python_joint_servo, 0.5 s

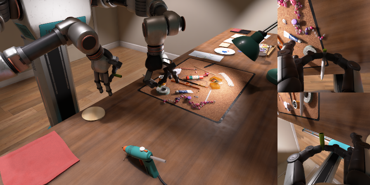R joints 60 36 -61 117 89 -78 153, 516 -52 107, -10 56 -82, 15 -81 -57, 3, tips 0 -13 128, 23 78 145, 0 8 130, -23 77 145. L joints 87 4 -93 45 -95 88 -67, 678 40 75, 4 10 -99, -31 -94 -11, 4, tips 0 13 128, 23 -81 143, 0 -8 130, -23 -81 143. Torso joints 603. Camera 1077 -555 475, -55 65 -52, 77 64 -2
right.servo_j([1.053, 0.633, -1.070, 2.046, 1.545, -1.361, 2.667])
right.gripper.move(0.003)
right.move_thumb(0.000, -0.013, 0.128)
right.move_index(0.023, 0.078, 0.145)
right.move_middle(0.000, 0.008, 0.130)
right.move_ring(-0.023, 0.077, 0.145)
left.servo_j([1.520, 0.074, -1.631, 0.791, -1.666, 1.529, -1.168])
left.gripper.move(0.004)
left.move_thumb(0.000, 0.013, 0.128)
left.move_index(0.023, -0.081, 0.143)
left.move_middle(0.000, -0.008, 0.130)
left.move_ring(-0.023, -0.081, 0.143)
torso.move(0.603)

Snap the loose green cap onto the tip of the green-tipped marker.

right.servo_j([1.057, 0.620, -1.071, 2.028, 1.547, -1.363, 2.673])
right.gripper.move(0.000)
right.move_thumb(0.000, 0.001, 0.119)
right.move_middle(0.000, -0.012, 0.115)
left.servo_j([1.507, 0.082, -1.514, 0.724, -1.558, 1.491, -0.955])
left.gripper.move(0.000)
left.move_thumb(0.000, 0.000, 0.119)
left.move_index(0.023, -0.077, 0.145)
left.move_middle(0.000, 0.014, 0.114)
left.move_ring(-0.023, -0.077, 0.145)
